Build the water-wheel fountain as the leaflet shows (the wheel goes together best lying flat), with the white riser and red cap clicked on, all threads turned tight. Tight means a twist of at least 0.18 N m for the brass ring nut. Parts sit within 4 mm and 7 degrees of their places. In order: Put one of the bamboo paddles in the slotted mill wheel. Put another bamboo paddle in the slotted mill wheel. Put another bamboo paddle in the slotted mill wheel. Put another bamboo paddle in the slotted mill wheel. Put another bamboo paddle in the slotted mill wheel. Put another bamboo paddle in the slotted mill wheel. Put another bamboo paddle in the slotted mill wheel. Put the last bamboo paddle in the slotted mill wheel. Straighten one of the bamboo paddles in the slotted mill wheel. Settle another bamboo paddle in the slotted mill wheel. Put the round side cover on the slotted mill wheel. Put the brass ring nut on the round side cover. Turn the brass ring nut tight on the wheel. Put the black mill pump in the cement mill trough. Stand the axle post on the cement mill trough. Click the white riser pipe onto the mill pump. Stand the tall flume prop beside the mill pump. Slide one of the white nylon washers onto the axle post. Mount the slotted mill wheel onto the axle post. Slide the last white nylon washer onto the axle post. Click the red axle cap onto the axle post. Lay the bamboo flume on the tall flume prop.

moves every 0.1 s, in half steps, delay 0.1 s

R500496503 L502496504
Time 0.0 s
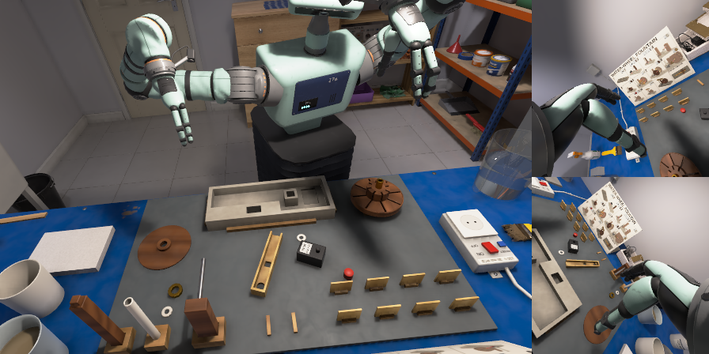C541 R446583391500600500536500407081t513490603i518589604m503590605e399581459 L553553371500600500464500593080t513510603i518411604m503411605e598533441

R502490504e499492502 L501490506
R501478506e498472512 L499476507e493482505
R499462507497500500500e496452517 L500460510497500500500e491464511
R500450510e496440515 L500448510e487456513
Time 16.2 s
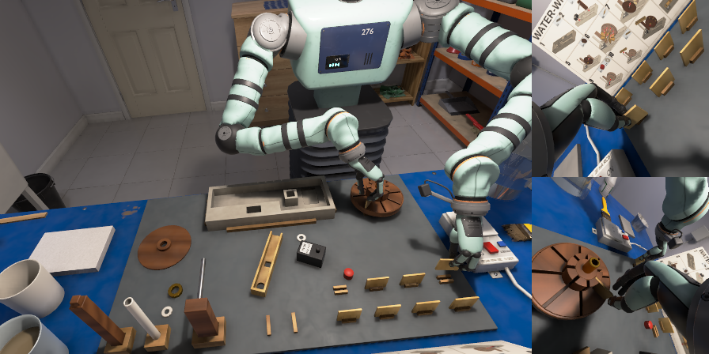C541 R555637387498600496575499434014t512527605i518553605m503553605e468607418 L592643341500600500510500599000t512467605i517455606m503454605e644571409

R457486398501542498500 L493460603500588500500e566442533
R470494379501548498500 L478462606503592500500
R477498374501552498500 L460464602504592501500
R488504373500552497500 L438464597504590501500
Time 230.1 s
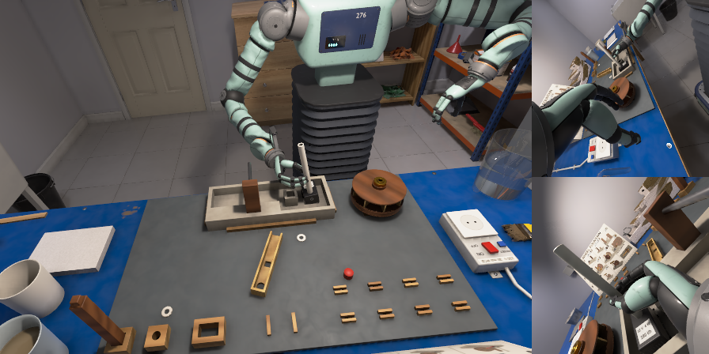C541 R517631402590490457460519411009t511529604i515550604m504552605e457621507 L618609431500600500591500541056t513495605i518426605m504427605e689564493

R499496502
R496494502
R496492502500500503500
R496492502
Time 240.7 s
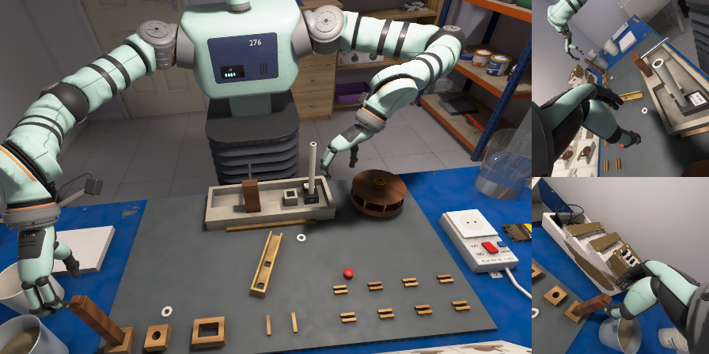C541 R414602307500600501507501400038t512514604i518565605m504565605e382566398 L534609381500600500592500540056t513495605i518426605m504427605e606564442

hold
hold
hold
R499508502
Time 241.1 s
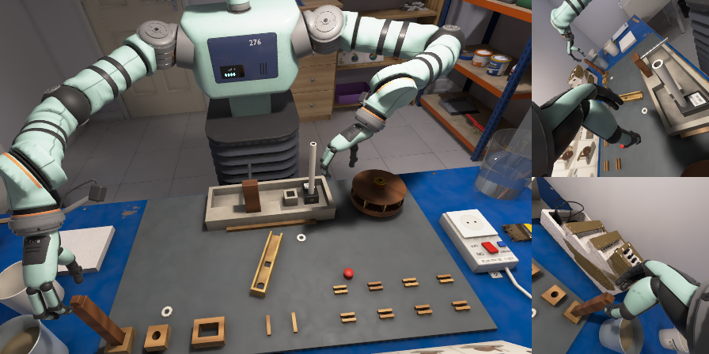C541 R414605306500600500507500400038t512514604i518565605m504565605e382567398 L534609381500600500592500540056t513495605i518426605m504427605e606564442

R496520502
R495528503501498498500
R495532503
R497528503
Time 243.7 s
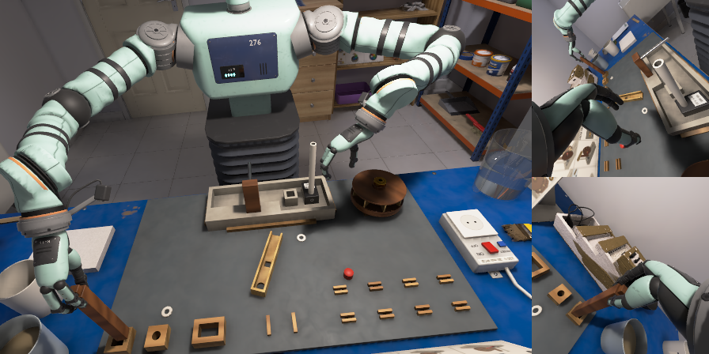C541 R417605308499600498520499402016t512528606i518556608m503556609e381568399 L534609381500600500592500540056t513495605i518426605m504427605e606564442

R589454555496420505500
R591456557495420503500
R590464564495422503500
R588472570496424505500
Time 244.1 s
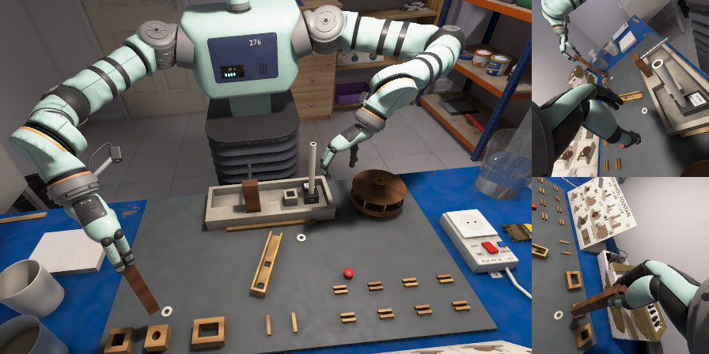C541 R436596319497600493570497429016t512528606i518556608m503556609e381567398 L534609381500600500592500540056t513495605i518426605m504427605e606564442

R583480579496428505500
R581486585495432503500
R577494586497436503500
R575496588497436503500
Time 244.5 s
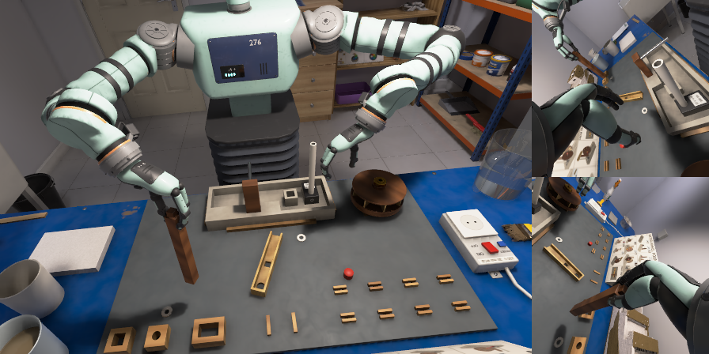C541 R454592336498599487597498475016t512528606i518556608m503556609e385568397 L534609381500600500592500540056t513495605i518426605m504427605e606564442

R574498589497436503500
R574498589496438505500
R574498589496438505500
R574498589497436503500
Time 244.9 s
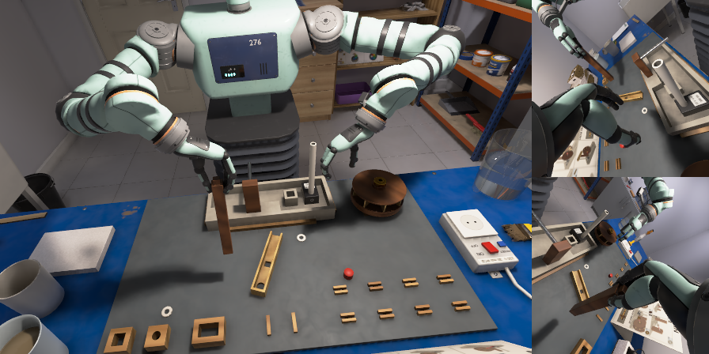C541 R471592354502599484598502522016t512528606i518556608m503556609e392570394 L534609381500600500592500540056t513495605i518426605m504427605e606564442

R569500593497432503500
R563500596496428505500
R555502600495424506500
R550502603495418506500
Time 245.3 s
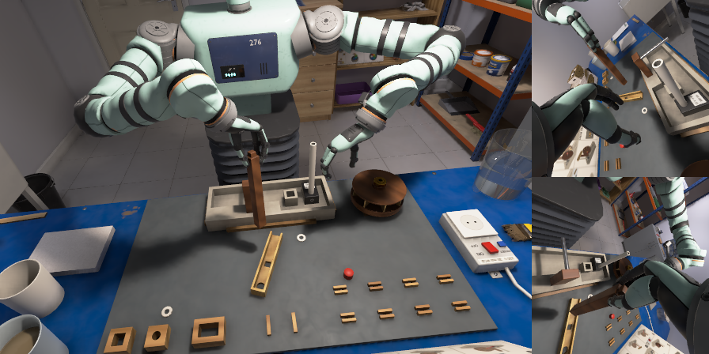C541 R486592374507598483574506567016t512528606i518556608m503556609e404570390 L535609381500600500592500540056t513495605i518426605m504427605e606564442

R544502607493416505500
R538506604493416505500
R531512591496426505500
R524518572496442505500
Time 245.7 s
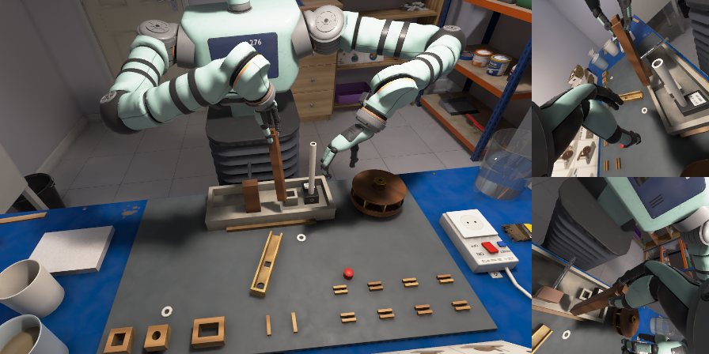C541 R497594397514598484520513597016t512528606i518556608m503556609e420568388 L535609381500600500592500540056t513495605i518426605m504427605e606564442

R511520540497468503500
R501520514
R497514503
R497506500501500498500
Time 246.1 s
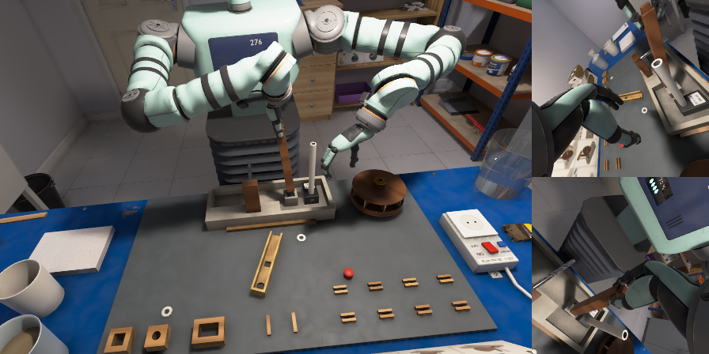C541 R501598406515598486492515598016t512528606i518556608m503556609e429569389 L535609381500600500592500540056t513495605i518426605m504427605e606564442

R499502502
hold
hold
hold
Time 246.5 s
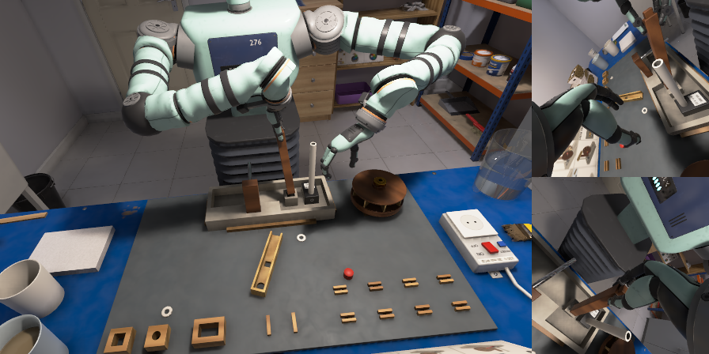C541 R501600406516598487492515599016t512528606i518556608m503556609e429570389 L535609381500600500592500540056t513495605i518426605m504427605e606564442

hold
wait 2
R495498503
hold
hold
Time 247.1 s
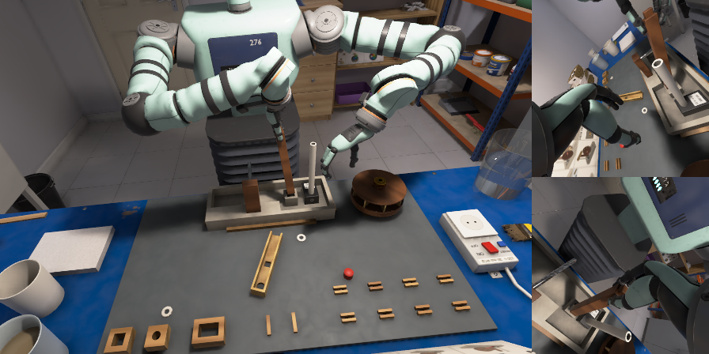C541 R500600406516598487492515599016t512528606i518556608m503556609e428570389 L535609381500600500592500540056t513495605i518426605m504427605e606564442

hold
R494502498504500498500
R491508492507502495500
R490510497505502497500
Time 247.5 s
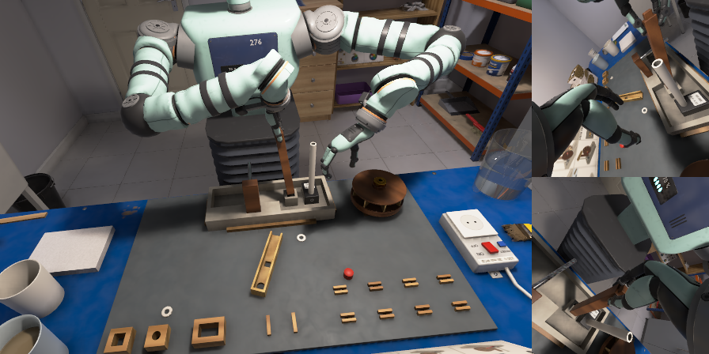C541 R500601406517598489492513599016t512528606i518556608m503556609e428571389 L535609381500600500592500540056t513495605i518426605m504427605e606564442

R493508502
R493504505
R496502505502500501500
R509502492508500509500
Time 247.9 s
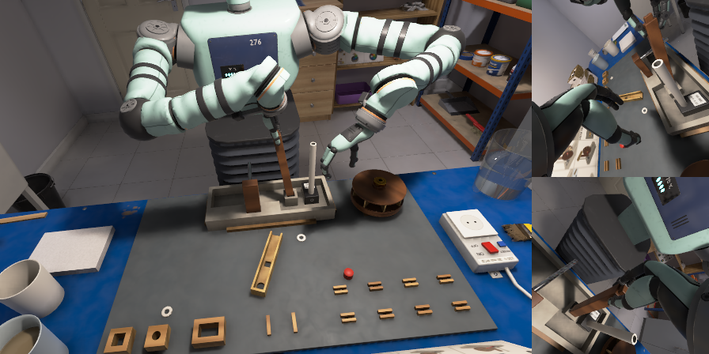C541 R498602406518598491493511599016t511528606i518556608m503557609e426574390 L535609381500600500592500540056t513495605i518426605m504427605e606564442

R523500478513500516500
R530502473516502518500
R529504474514502517500
R520510482508502512500
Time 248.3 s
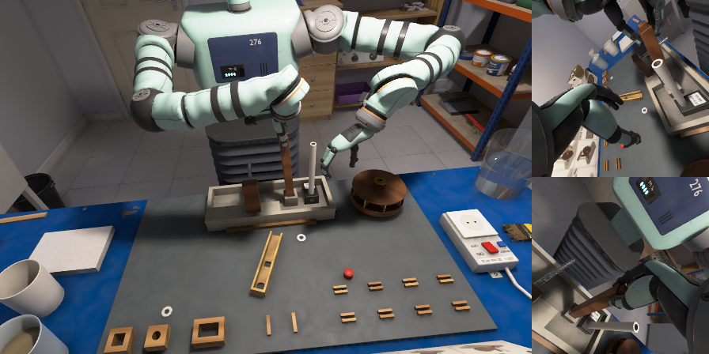C541 R503602402506600501493499600016t511528606i518556608m503557609e433569390 L535609381500600500592500540056t513495605i518426605m504427605e606564442

R506514492503500505500
R500512497
hold
hold
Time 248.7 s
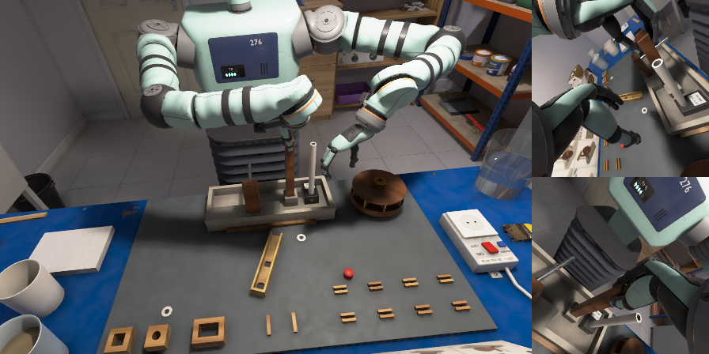C541 R505604400502600504493496600016t508528606i518556608m503557609e439567391 L535609381500600500592500540056t513495605i518426605m504427605e606564442

hold
R499492502
R497484503498500499500
R488484511494500492500
R478490518489500488500
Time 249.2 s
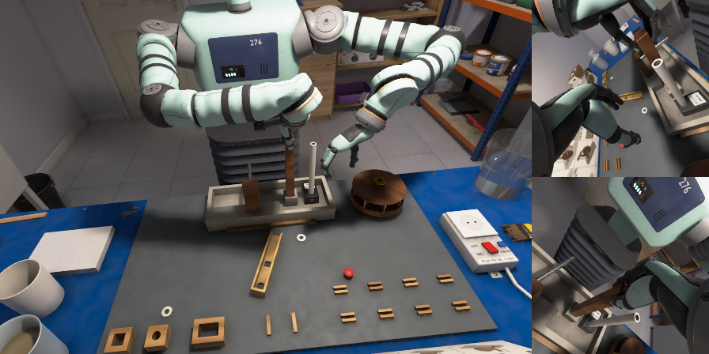C541 R506603400503600504493496600015t509529606i518556608m503557609e439566390 L535609381500600500592500540056t513495605i518426605m504427605e606564442

R474492522487500484500
R474494522487498484500
R479494519489498488500
R484494513492500491500e480520502
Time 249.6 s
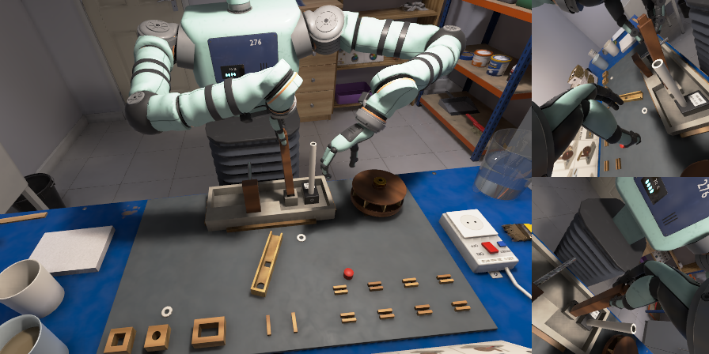C541 R502601403512599495493506600016t509528606i518557608m503557609e429570389 L535609381500600500592500540056t513495605i518426605m504427605e606564442

R491496508497500495500
R495498506
hold
hold
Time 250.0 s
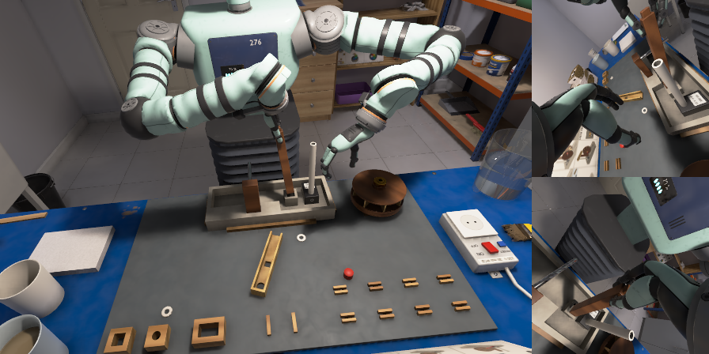C541 R499601405518598490493511599016t509528606i518557608m503557609e426573390 L535609381500600500592500540056t513495605i518426605m504427605e606564442

hold
R497504500503502497500
R496512499504502495500
R496514499504502495500
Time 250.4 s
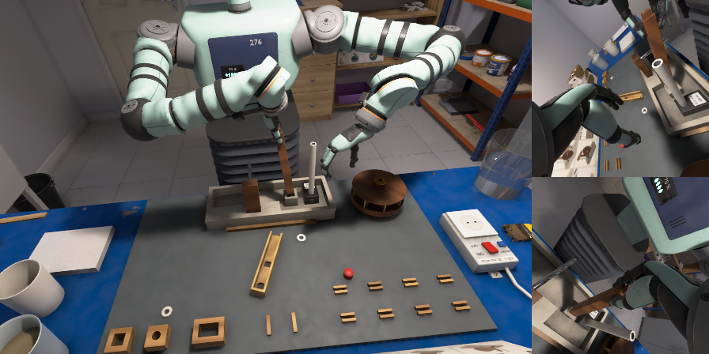C541 R499602405519598492494510599016t509528606i518557608m503557609e426574390 L535609381500600500592500540056t513495605i518426605m504427605e606564442

R497512500504502495500
R495508503
R492506506
R493502505502500501500
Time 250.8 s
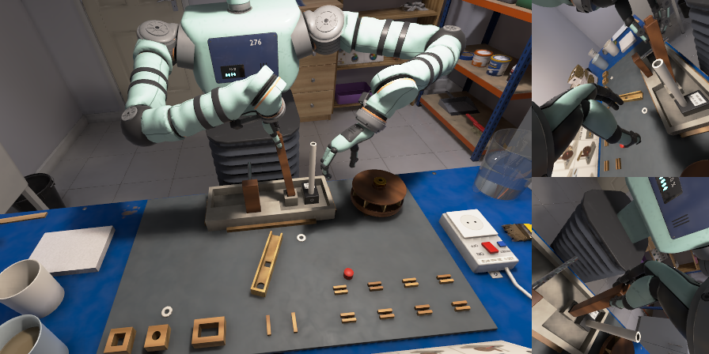C541 R499605405521597494495507600016t509528606i518557608m503557609e424578391 L535609381500600500592500540056t513495605i518426605m504427605e606564442

R500502500503500503500
R513500490508498509500
R525500479513496519500
R530502476515498520500
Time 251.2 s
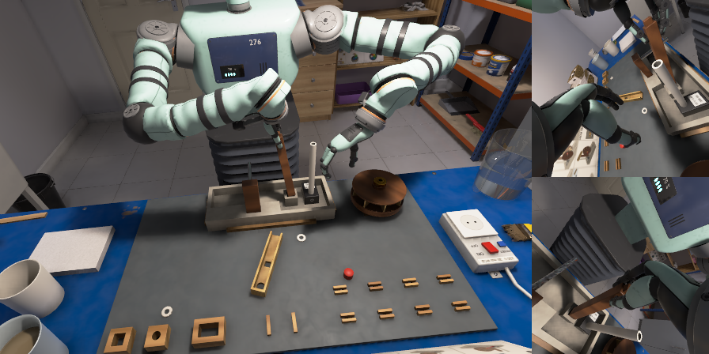C541 R499605405518598497494504600016t508529606i518557608m503557609e426577390 L534609381500600500592500540056t513495605i518426605m504427605e606564442

R528506476514500517500
R517510486510504510500
R507510495502508504500
R500508500
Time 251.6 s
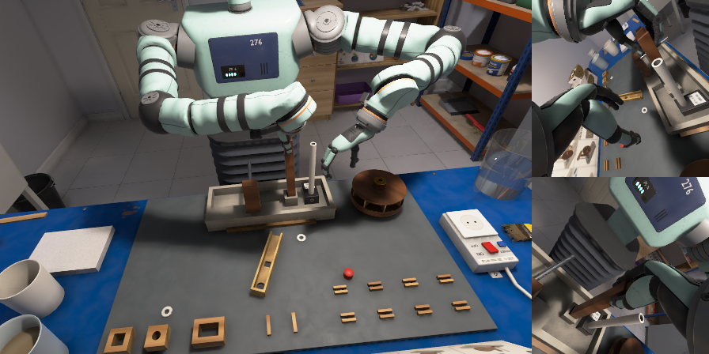C541 R505606400506600508495492600016t508529606i518557608m503557609e436571391 L535609381500600500592500540056t513495605i518426605m504427605e606564442

R496504502498504499500
hold
R499502502
R499500502
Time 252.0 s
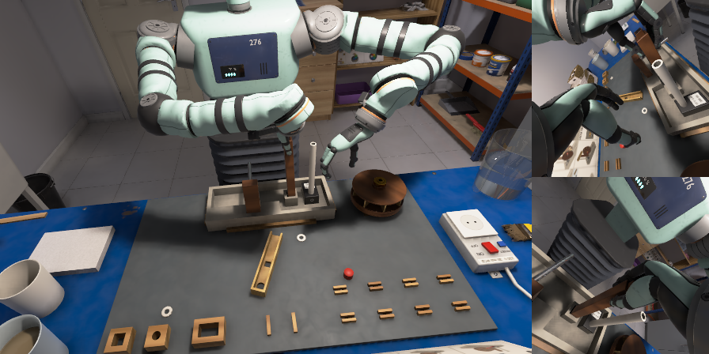C541 R505607400507600507498493600015t508529605i518556607m503557609e436572391 L534609381500600500592500540056t513495605i518426605m504427605e606564442

R497490503498498499500
R492482506495496496500
R482484516489496488500
R472490524484498482500
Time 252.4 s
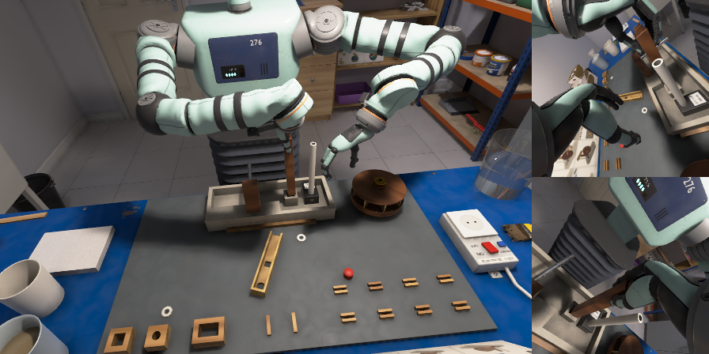C541 R504605401509600504496496600015t508529606i518556608m503557609e435571390 L535609381500600500592500540056t513495605i518426605m504427605e606564442

R470492524484498482500
R475494521489498485500
R487496513494498492500
hold
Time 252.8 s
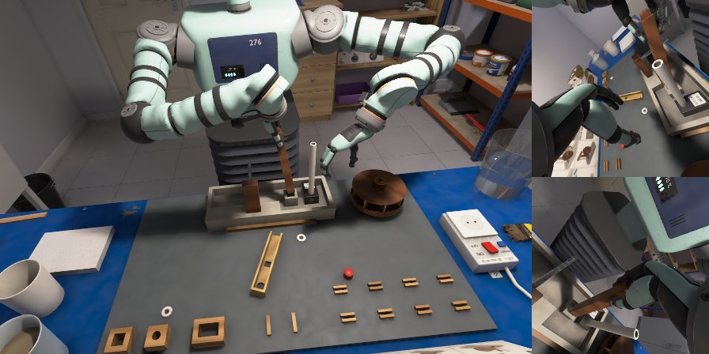C541 R499604405521598494495507600016t509529606i518557608m503558609e425576390 L534609381500600500592500540056t513495605i518426605m504427605e606564442

R499498502
hold
hold
hold
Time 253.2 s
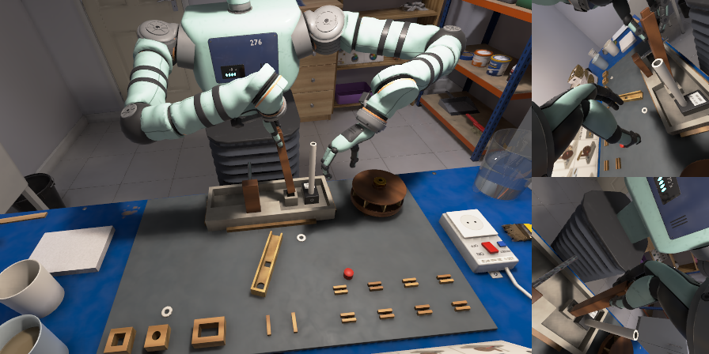C541 R499604405521597494494507600016t509529606i518557608m503558609e425576390 L535609381500600500592500540056t513495605i518426605m504427605e606564442

R499504502503504500500
R500510500
R500512500502504501500
R497510503
